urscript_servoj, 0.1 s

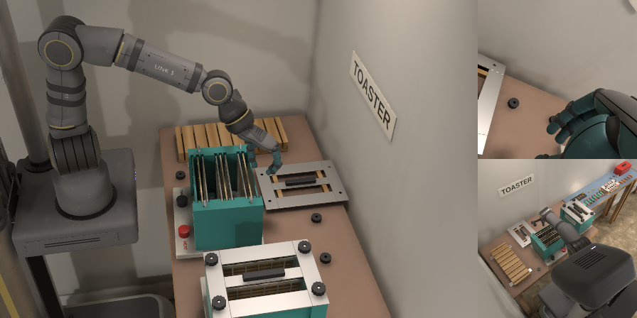R joints 80 -3 68 115 -17 34 32, 473 -107 179, -2 1 -100, 84 -54 -2, 24, tips 12 21 105, 18 58 105, 3 58 105. Torso joints 531. Base. Camera 256 -1022 1009, 13 75 -65, 99 -17 0
servoj([1.4013, -0.0553, 1.1822, 1.9989, -0.2919, 0.5941, 0.5567])
rq_move(179)
set_thumb([0.012, 0.021, 0.105])
set_index([0.018, 0.058, 0.105])
set_middle([0.003, 0.058, 0.105])
set_torso([0.531])
set_base([0.000, 0.000, 0.0000])

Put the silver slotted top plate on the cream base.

servoj([1.2541, 0.2184, 1.2197, 1.9106, -0.8524, 0.7746, 1.1349])
set_thumb([0.013, 0.021, 0.104])
